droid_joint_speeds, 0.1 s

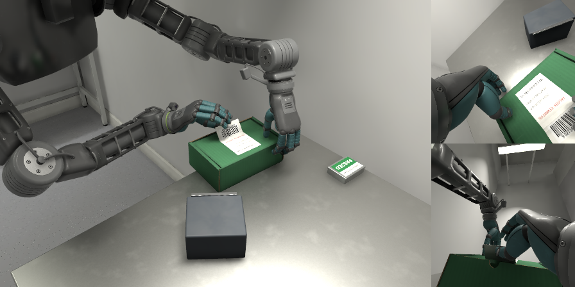R joints 46 13 -93 95 -65 -85 122, 529 93 113, 92 30 -26, 34 -26 91, 23, tips 16 27 124, 21 65 125, 4 65 125, -12 66 121. L joints 60 16 -46 65 51 -85 -4, 657 112 79, -24 14 -96, -77 57 28, 41, tips 15 -17 125, 21 -73 126, 4 -74 125, -12 -74 122. Torso joints 335. Camera 882 -613 630, -38 70 -60, 88 48 0

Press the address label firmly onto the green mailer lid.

[-0.01, 0.04, 0.17, 0.16, 0.46, 0.08, 0.00, 0.71, 0.000, 0.000, 0.000, 0.000, 0.000, 0.000, 0.000, 0.000, 0.000, 0.000, 0.000, 0.000, 0.02, -0.01, 0.00, -0.01, 0.00, -0.01, 0.00, 0.72, 0.002, -0.011, 0.000, 0.000, 0.000, 0.000, 0.000, 0.000, 0.000, 0.000, 0.000, 0.000, -0.008]
